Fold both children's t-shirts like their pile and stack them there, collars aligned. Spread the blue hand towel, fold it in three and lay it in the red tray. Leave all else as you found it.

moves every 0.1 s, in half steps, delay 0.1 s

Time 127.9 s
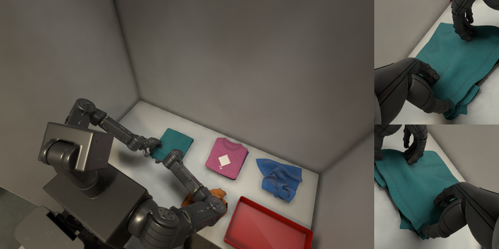C552 R478763389501600502515498599046t513510604i518568605m503569605r489569602l477571592e522719305 L449763406502600502431503428045t513490604i517431605m504431605r490431602l477432593e372677407

R501514497 L501512497
R501508497 L499508498
L499506498500500500500
hold
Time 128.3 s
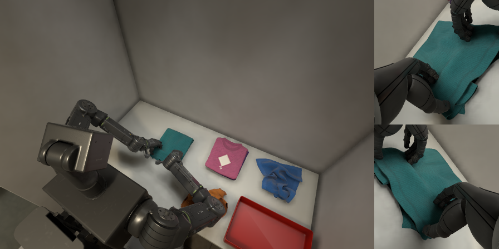C552 R478765389501600503515497599046t513510604i518569605m503569605r489569602l477571592e521720305 L449765406502600502430503429045t512490604i517432605m503432605r490431602l477432593e373678407

Rm500499501
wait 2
Lr499500500
Li501499500
hold
Rt500501500r500498500l500497500 Lt500499500i501500500r500502500l500495498
R500506500t500506500i500497500m500498500r500494500l500494500 L500506500i500501500m500501500r500501500l500498499
R501506502t501511499i500494500m500497500 L503506501t500497500i500503500m500503500r500503500l499496498
R502504503t501518497i500490499m500495499r500495500l500496500 L504506502t501494500m500501500r500505500l499502498
R502504503t502521495i500487498m500492499r500496500l500497500 Lt501485499i500507500m500503500r500505500l499504498
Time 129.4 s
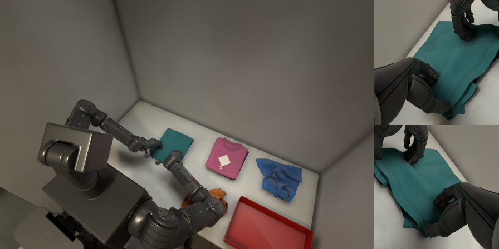C552 R478765390501600503515497599040t513515604i518567605m503567605r489565602l477566592e521720305 L449765406502600502430503429044t512490604i518433605m503433605r489432602l478432593e373679407

R501504502t501517496i500488498m500492499r500495500l500495500 L502506503t502477495i500511498m500505499r500504500l500506498
R501504502t501511497i500490498m500493499r500494500l500494500 Lt502477494i500512498m500506499r500504500l500504499
R501504502t500504499i500494499m500494499r500494500l500494500 L503504501t502483495i500511498m500507499r500506500l500505500
R501504502t499500500m500496500r500495500l500495500 L503504501t501489497i500509499m500507500r500506500l500505500
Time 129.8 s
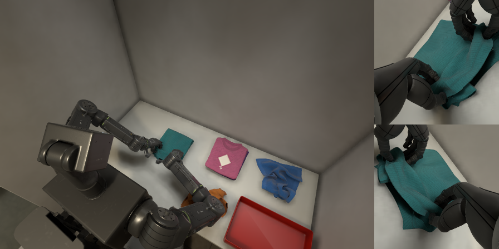C552 R479765391501600503515497599012t514533601i518556604m503559604r489559602l477560592e521720306 L450765407502600502430503429019t514471601i518441604m504438604r489438602l477437591e374679407

R501504502t499499501i500497500r500496500 Li500509499m500506500r500506500l500505500
R501504502t499502500i500496500m500497500r500497500l500498500 L501504502t500493498i500509498m500505499r501505500l500505500
R501504502t500509498i499494499m500496500r500497500l500498500 Lt500492498i500509498m500505499r501505500l500504500
R501504502t501511496i499493498m500495499r500497500l500498500 L501504502m500505499r500505499l500504500
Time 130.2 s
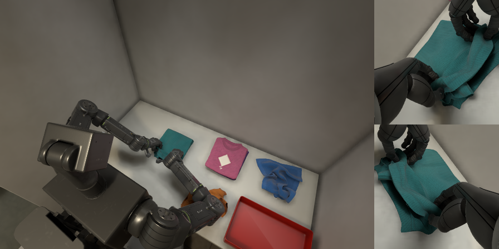C552 R479765391501600503515497599011t514531602i518553604m503556604r489555602l477555592e521719306 L451765408502600502430503429008t514466601i518445604m504444604r489444603l477443591e374679407

R502504503t501513495i500492498m500495499r500497500l500497500 L503504501t500491497i499509498
R502504503i500492498r500497499 L504504502t500489496i499510498m500504500r500504499l500503500
R502504503i500492498m500496500r500497499l500498500 Lm500504499
R502504503t500513495i500491498r500497500l500498500 L502504503t501488495i500510497m500504499r500503500l500502500
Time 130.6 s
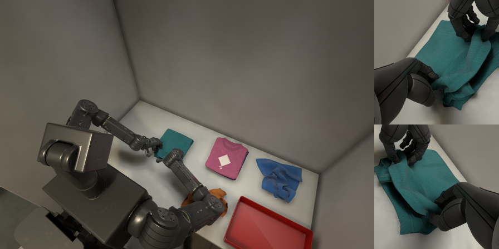C552 R479765392501600503515497599006t514533602i517552604m503553604r489552603l477553592e521719307 L451765408502600502430503429006t514466601i517447604m503446604r489447602l477447591e374679408

R502504503 L502504503t501487495i500510497m500505499r500504500l500502500
R502504503t500514494i500491497m501496499r500497500l500498500 Le511496503
Rt501515494i499491497m501495499r500497499 L501506502i500510497
Lt501485494i500511497m500504499r500503500l500501500
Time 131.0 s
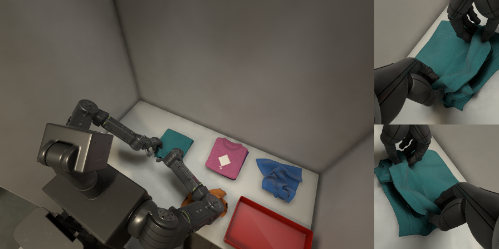C552 R479765393501600503515497599005t515533602i518551604m503551604r489550603l477550592e520719307 L452765409502600502430503429005t514467602i518449605m503449604r489450602l477450591e375678408

Ri499490497m500496499l500499500 Lm500504499l500501500
Rt500516494r501498500 L500504500m500505499l500501500
R503504501l500499500 Lt500484493i499511496r501503499l500501500
Rm500495498r500497500 Lt500483493l500501500
Rt501517493i500489496l500499500 L500506500l500501500
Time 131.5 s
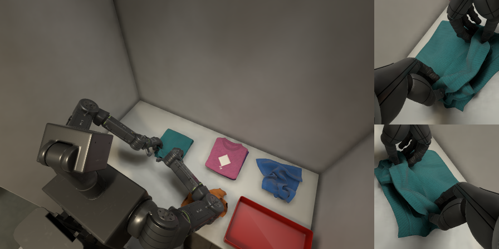C552 R479765393501600503515497599005t515533603i517550605m504550604r490548603l476549592e520719308 L452765409502600502430503429005t515467602i518449605m503450605r489452603l477451591e376678408

Rl500499500
Li499512496m501505498l500501500
hold
hold
Lr500503499
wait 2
R502500499 L500500500t501482493
R502494499 L498494501
R504486500 L499486503m500505498l500501500
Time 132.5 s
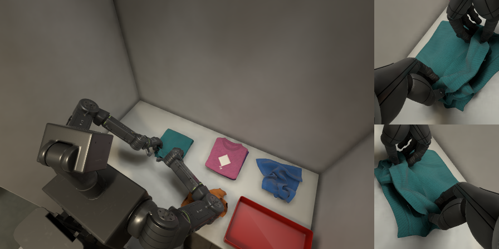C552 R479765393501600503515497599005t515533603i517550605m503550604r489547603l476548592e520719308 L452765409502600502430503429005t515467603i517450605m504450605r489453602l477453591e376677408

R506476499l500499500 L498478504i500513495m500506498
R506470499i500488496 L498470501
R506468499 L498468501r500502500
R504472500 L500472500t500482492r500502500
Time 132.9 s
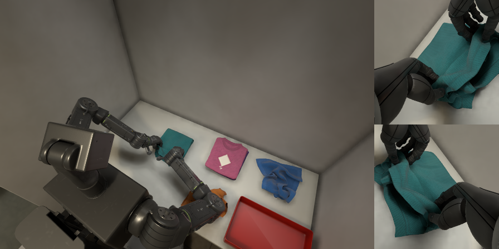C552 R480762393501600502515498599004t515533603i517551605m503550604r489547603l476547592e522718308 L452762410502600502430503429004t515466603i518449606m504450605r489454602l476454591e374676408

R504478500m500495499r501498499 L498478501l500501500
R502486499t500517493
Rm500494498
Rt500518492i499487495r500498500
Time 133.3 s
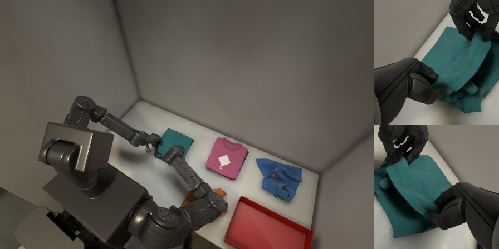C552 R480758394500600502515498599004t515533603i518551605m503549605r490546602l476547592e523717308 L452758410502600502430503429004t515466603i518449606m504450605r489454603l476454591e373673408

Rl501499500
Li499514495
hold
hold
Lr500502499
Li498514495m500507497
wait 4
R498508497 L501506497
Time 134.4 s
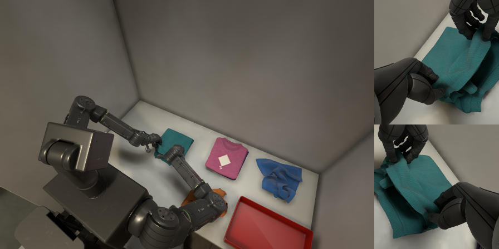C552 R480758394501600502515498599004t515533603i518551605m503549605r489545603l477546592e523717308 L452758410502600502430503429004t515466603i517449606m503451605r489455602l476455591e373673408

R497516495 L501516494
R494526494 L500526493
R493530493e495506496 L499530491
R494530494 L499530494
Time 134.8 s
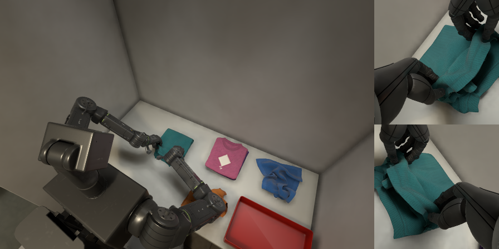C552 R480760393501600502515498599004t515533603i518551605m503549605r489545603l477546592e522718308 L452760410502600502430503429004t515466603i517449606m503451605r489455602l476455591e374675408

R498526497 L500526496
R499518498 L500518496
hold
R500504496 Lt500484493i500513495m500506498
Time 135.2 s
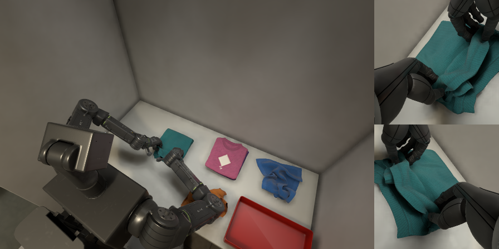C552 R479765393501600503515497599004t515533603i518551605m503549605r489545603l477546592e521719308 L452765409502600502430503429004t514466603i517449606m503451605r489455602l476455591e375678408

Rt500516493i499488496 Lt500484494m500505498e507496503
R501504494t499513495i499490497m501496499 L498504497t500489496i500511496m500504498r501500500l500499500
R501504494t499511496i500491497 L497504495t499498499i500504498m500501499r501496500l500495500
R500504493t499508497i500493498m500498499r500501500l499502500 L496504493t498505501i500501500m500498500r500494500l500494500
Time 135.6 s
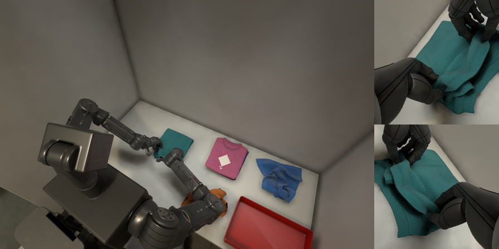C552 R479765393501600503515497599004t515533603i517551605m503549605r489545602l477546592e521719307 L452765409502600502430503429004t515467603i518449606m503451605r489455602l476455591e375678408

R500504493t498500500i500498499m500501500r500505500l499506500 L496504493t498507501i499500500m501498500r500494500l500493500
R499504491t498493501i500503500m500505500r500507499l499509500 L496504493t498509501i500497500m501495500r500492500l500493500
R499504491i500501500m500503500r500507500l500506500 L495504492i500499499m500496500r500496500l501496500
R499504491t498489501i500506500m500508501r500509500l501508500 L493504493t498511500i500494499m500492500r500494500l501494500
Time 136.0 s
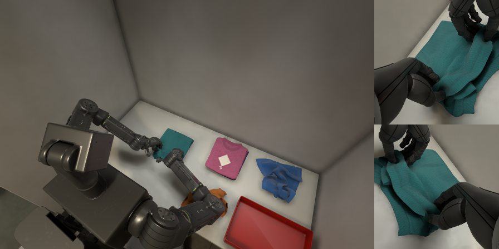C552 R479765392501600503515497599010t514529604i517553605m503551605r489550602l476553592e521719307 L451765408502600502430503429013t513472604i518447606m504448605r490447602l476445591e375678408

R499502491t498493501i500503500m500505501r500504500l501503500 L493504493t499509501i500497500m500494501r500498500l500497500
R498502489t498488500i500508500m500510501r500507500l500507500 L493502493t499515500i500492499m500489500r500493500l500493500
R498502489t498494500i500504500m500506501r500502500l500502500 L494502490t499512501m500492501r500496500l500496500
R498502489t500494499i501508499m500511500r500506500l500507500 L492502491t500517500i500489499m500487500r500492500l500492500
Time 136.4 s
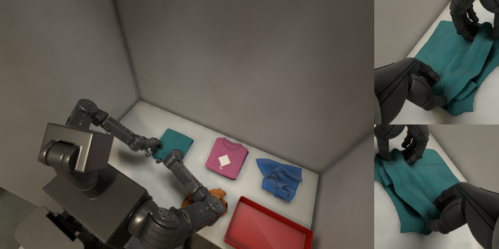C552 R479765391501600503515497599027t512518605i517559605m503558605r489558602l477559592e521720306 L450765407502600502430503429029t512482604i518440605m504440604r489441602l477439592e374678408

R498502489t501501500i501505500m500507500r500502500l500503500 L492502491t501511500m500491500r500496500l500495500
R498502489t501496500i501510499m500512499r500507500l500508500 L493502493t501512499i499489500m500488500r500493500l500495500
R499502491t501494500i500511499m500513499r500508500l500506500 Lt501503500m500490500r500495500l500496500
Ri500510500l500506500 L498500497t501497501i500498501m500495501r500498500l500498500
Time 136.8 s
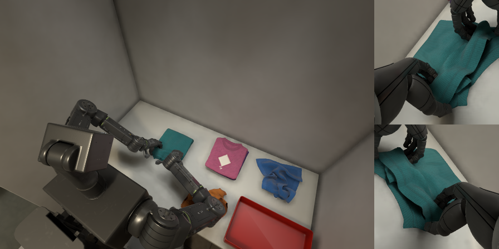C552 R478765389501600503515497599040t512515605i518567605m503568604r489564602l477566592e522720305 L449765406502600502430503429055t512497604i517429604m504429604r489433602l477433592e373678407

Ri500506500m501507500r500504500 Lt501487500i500507501m500504501r500504500l500503500
Rm501502501r500502500 Lt500497500i501504501m500502501r500499500l500498500
Ri500501500m500500501 Lt500498500r501500500l500499500
Ri500499501m500498501 L498502497t500491499i500507500m500504500r500503500l500502500
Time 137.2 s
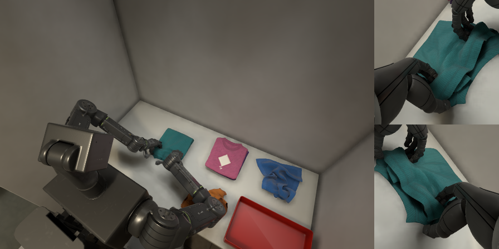C552 R478765389501600503515497599052t513510604i518574604m504576604r489570602l477570592e522720304 L449765406502600502430503429048t513490604i518430605m504429605r489433602l477431592e373678407

Ri499498501m500497501 Lt501483498i500511499m500506500
Ri499497501m500496501 Lr500504500l500503500
Ri500497500m500495501r500499500 Lt500493499i500508499m500505500r500505500l500505500
Ri500497500m500495500 Lt499499500m500504500r500506500l500506500
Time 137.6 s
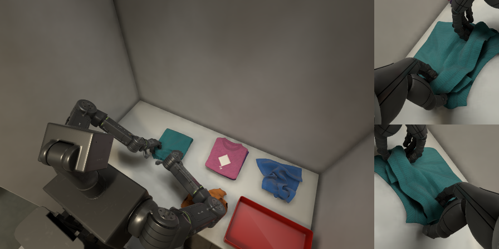C552 R478765389501600503515497599050t513510604i518572605m504573605r489570602l477570592e522720304 L449765406502600503430503429027t514476603i518437605m504434605r490437602l477435592e373678407

Ri500497500m500495500 Lt499503501i500504500r500505500l500506500
Rt500502500i500499500m500499500r500498500l500498500 Lm500502500r500504500
Rt500508500i500497500m500498500r500496500l500497500 Lt500503501r500503500l500503500
Rt500513499i500494500m500497500l500497500
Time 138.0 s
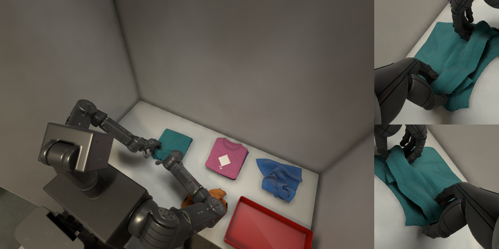C552 R478765389501600503515497599046t513511604i518569605m504571605r489568602l477569592e522720305 L449765406502600503430503429026t513478604i518440605m504438605r489443602l477441592e373678407

Rt500509499i500495500r500497500l500497500 Lt500502500
Ri500495500m500496500r500496500l500496500
Rr500495500l500495500 Lr500501500
Rt500499501m500497500 Lt500501500i500501500
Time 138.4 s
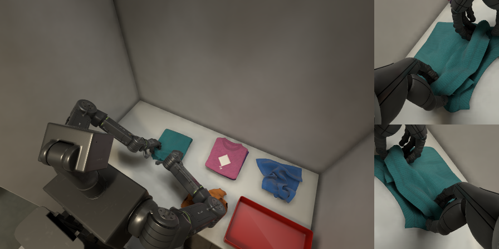C552 R478765389501600503515497599033t513521604i518565605m504568605r489563602l477565592e522720305 L449765406502600502430503429027t513480604i518441605m504438605r489444602l476443592e373678407

Rt500498501r500497500
Rr500498500l500499500
Rm500498500r500498500l500498500 Lt500501501
hold
R501504497498500501500 L499502498498500501500
Rr500499500 Ll500501500e499506498
Lr500501500
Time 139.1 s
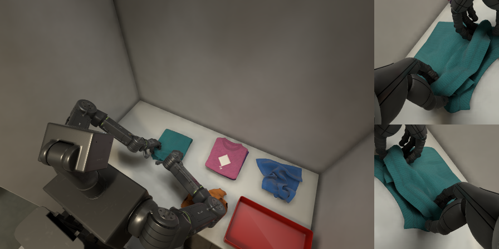C552 R478765389501600503515497599033t513519604i518564605m504566605r490559602l477560592e522720305 L449765406502600502430503429029t513481605i518440605m504438604r489444602l477443592e373678407

Rt500499500 L499504498m500501501
hold
Lr500501500
hold
Lr500501500
Ll500501500
hold
Lt500499499
B498500500
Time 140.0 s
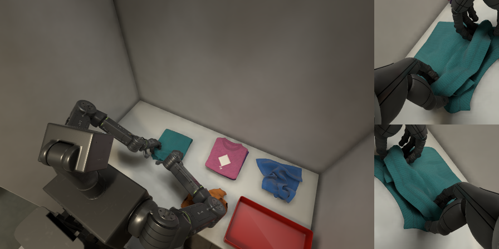C552 R478765389500600503515497599034t513518604i518564605m504566605r490559602l477560592e522720305 L449765406502600502430503429028t513481605i518441605m504439605r489445603l476444592e372679407

B491499500
B480499500
B467498500
Li500501500 B456498500
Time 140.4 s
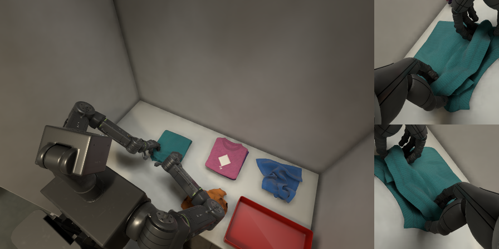C552 R476765385500600503515497599034t513518604i518564605m504565605r490559602l477560592e520720301 L447765402502600502430503429027t513480604i518441605m504439605r489445603l476444592e370679404

B447497500
B441496500
B436496500
B434496500
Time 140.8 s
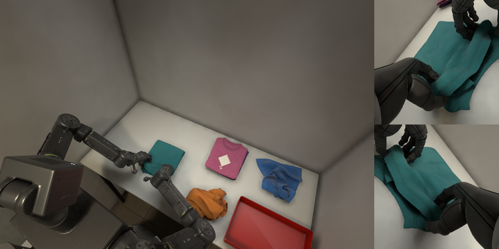C552 R466765367500600503515497599034t513518604i518564605m504565605r490559602l477560592e510720282 L437765384502600502430503429027t513480604i518441605m504439605r489445603l476444592e360679385

B435496499
B438496499
B443497500
B450497500
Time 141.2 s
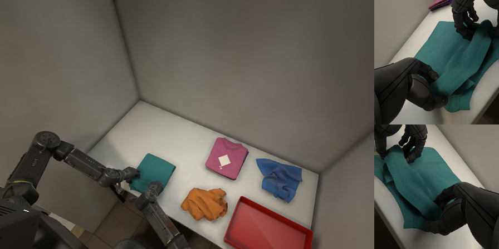C552 R451765339500600503515497599034t513518604i518564605m504565605r490559602l477560592e496720258 L422765357502600502430503429027t513480604i518441605m504439605r489445603l476444592e347679361

B459498500
B470498500
L500504500 B482499500
hold
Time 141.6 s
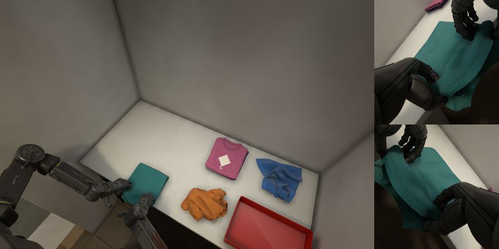C552 R443765325500600503515497599034t513518604i518563605m504565605r490559602l477560592e487720242 L414765342502600502430503429027t513480604i518441605m504439605r489445603l476444592e338679345

hold
hold
hold
Ri500501500r500499500l500499500 Li500499501
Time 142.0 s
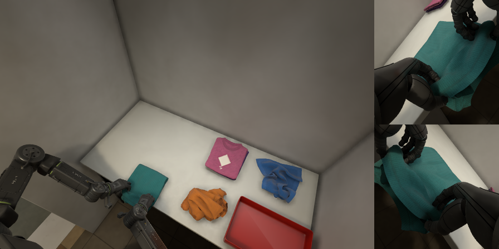C552 R443765325500600502515498599031t513518604i518561605m504563605r490558602l477560592e487720241 L414765342502600502430503429025t513480604i518443604m504441605r489446602l476444592e337679344

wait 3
R499500498500500500500 L499500498500500500500
hold
hold
R502500499
hold
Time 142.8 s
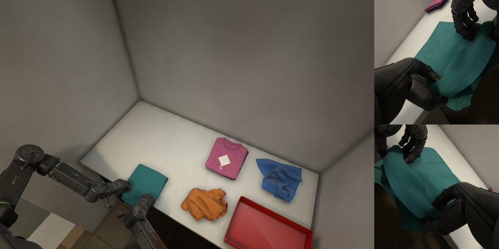C552 R443765325500600503515497599032t513518604i518562605m504564605r490558602l477559592e487720241 L414765342502600502430503429026t513480604i518443605m504441605r489446602l476444592e337679344

R502498499 L499498498
R501492497502500499500t500498500i500502500r500503500l500503500 L499492498t500503500i500497500m500497500r500496500l500496500
R501486497t500496500i500503500m500502500r500507500l500507500 L499484498502498499500t500503501i500495500r500493500l500493500
R501476497504500500500t500492500i500507500m500505500r500511500l500510500 L499476498504498495500t500509501i500489500m500491500r500488500l500488500
R498470497507502500500t500496500i500503500m500502500r500506500l500506500 L499470498506498494500t500504500i500495500m500497500r500493500l501493500
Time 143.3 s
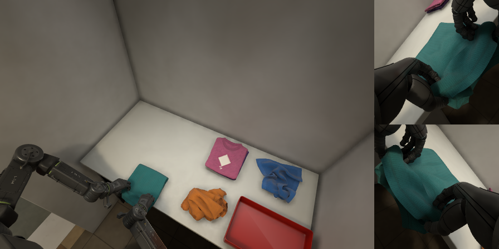C552 R443764325501600503515497599036t513516604i518564605m504565605r490562602l477564592e487720241 L414763342502600503430503429032t513483604i518439605m504438605r489441602l476439592e336678344

R498472497509502499500t500493500i500506500m500506500r500508500l501506500 L499472498506498494500t500507500i500493500m500494500r500491500l501491500
R498478497511502498500t500497500i500502500m500502500r500503500l500503500 L501476497506500494500t500502500i500499500m500499500r500497500l500497500
R501482497511500498500t500493500i500506500m500506500r500507500l501504500 L501482497507500493500t500507500i500494500m500494500r500493500l500493500
R502484499511500498500t500498500i500502500m500502500r500502500l500503500 L500484500507500493500t500502500i500498500m500498500r500498500l500498500
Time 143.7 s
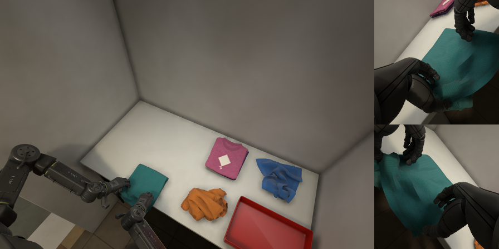C552 R443759325501600509516491598048t513509605i518569605m504570605r489570602l477572592e488720240 L414759342506600506431508428045t513489605i518432605m504432605r489432603l477430592e334677343

R502486499511502498500t500494500i500506500m500506500r500506500l500506498 L498486501509500492500t500507500i500493500m500493500r500493500l500495499
R502486499512502497500t500497500i500503500m500503500r500502500l500503499 L500488500509500492500t500502500i500497500m500497500r500497500l500498500
R502488499512502497500t500494500i500506500m500506500r500506500l500505498 L499490498509500492500t500507500i500493500m500493500r500493499l500495499
R503490501513502499500t500497500i500503500m500503500r500503500l500504499 L498490501509500492500t500503500i500497500m500497500r500497499
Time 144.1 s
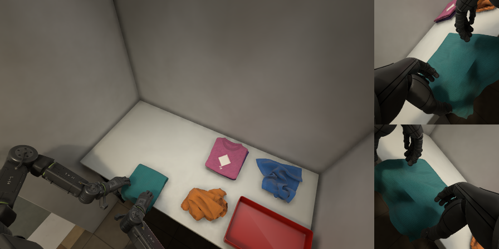C552 R443757325502599514517486598058t513504605i518575605m504575605r489575602l477575592e488720238 L414757343510599510431514429056t513495605i518426605m504427605r489426603l476424592e331678342

R504492500513502499500t500494500i500506500m500505500r500506500l499506498 L499490503511500491500t500507500i500493500m500493500r500493500l500494497
R504492500515502498500t500497500i500503500m500503500r500503500l500504499 L499492503510500489500t500504500i500497500m500496500r500497500l500496498
R503494501515502498500t500494500i500505500m500505500r500505500l500505498 L499494503511500488500t500507500i500494500m500494500r500494500l500495498e492508495
R503496501515502498500t500497500l500503499 L498496501510500489500t500504500
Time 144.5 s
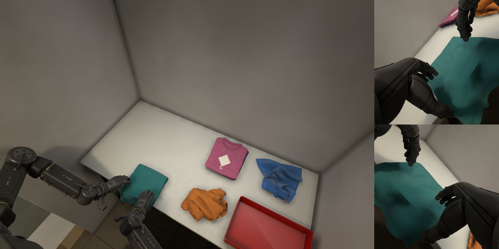C552 R444755326504597523518477596070t512498605i518581605m503581605r489581602l477581589e488721236 L414755344516597517432523430069t513502605i518420606m504420605r489419602l477419589e329679341

R503498501512502497500t500496500i499504500m500504500r500504500l500503499 L498498501509500492500t500504500i500496500m500496500r500496500l500497499
R503498501510502496500 L500498500507500493500
hold
L500498500r500499500
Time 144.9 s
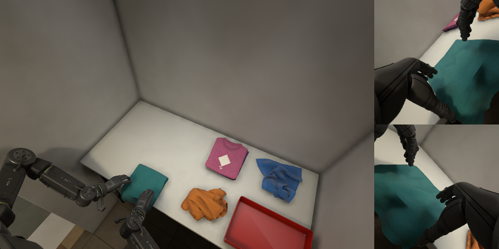C552 R445755327506595530518470594079t512494604i517585605m503585605r489585603l477584588e487722234 L414755344521595521434530431079t512506605i518414605m503415605r489415602l476416588e328681341

hold
hold
hold
hold
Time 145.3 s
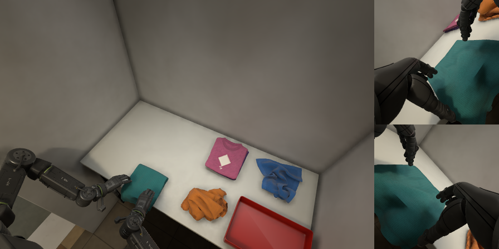C552 R445755327506595530518469593079t512493604i517585605m503585605r489586603l477584588e487722234 L414755345521595522434531432079t513507604i518415606m503415605r489414602l476416588e328681340

hold
hold
hold
hold
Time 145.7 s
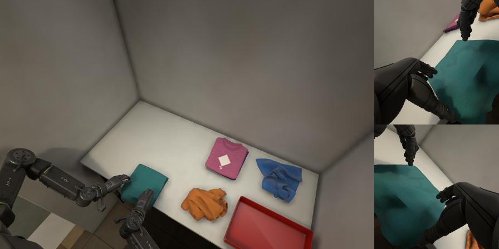C552 R445755327506595530518469593079t512493604i517585605m503585605r489586603l477584588e487722234 L414755345521595522434531432079t513507604i518415606m503415605r489414602l476416588e328681340

B492498500
B478494500
B463490500
B454488500
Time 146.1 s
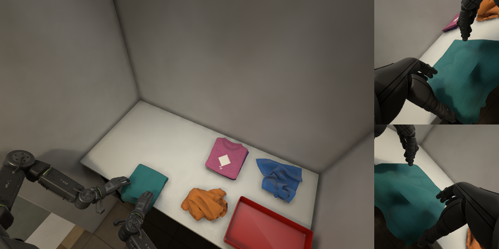C552 R443756323506595529519470594079t512493604i517585605m503585605r489586603l477584588e486722230 L412756340521595521434530431079t513507604i518415606m503415605r489414602l476416588e326681337

B451487500
R502500499 B455488500
B467491500
B483495499
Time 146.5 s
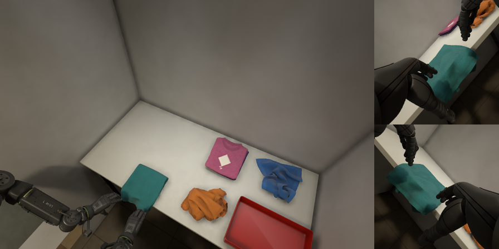C552 R436754301506595530518469593079t512493604i517585605m503585605r489586603l477584588e480722210 L406754318522595522434531432079t513507604i518415606m503415605r489414602l476416588e320681317

hold
hold
hold
hold
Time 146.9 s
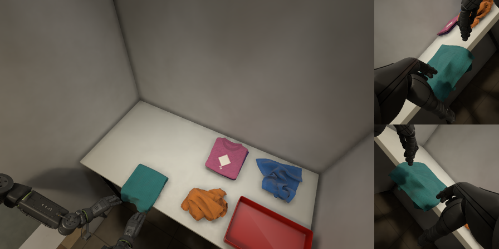C552 R437755300506595530519470593079t512493604i517585605m503585605r489586603l477584588e479722206 L406755318521595522434530432079t513507604i518415606m503415605r489414602l476416588e320681313

hold
hold
hold
hold
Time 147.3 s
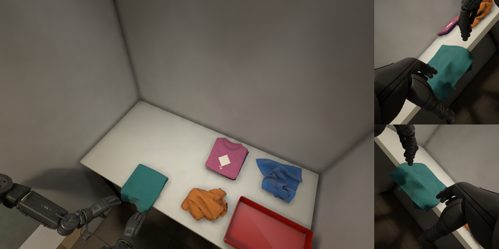C552 R436755299506595530519469593079t512493604i517585605m503585605r489586603l477584588e479722206 L405755317522595522434531432079t513507604i518415606m503415605r489414602l476416588e319681313

hold
hold
R499504498508500497500t500499500m500501500r500501500l499502499 L494502499506500494500t500501500i500499500m500499500r500499500l500499499
R497510499517500497500t500498500i500502500m500502500r500502500l499503498 L490510504511500488500t500502499i500498499m500497500r500498500l500498499
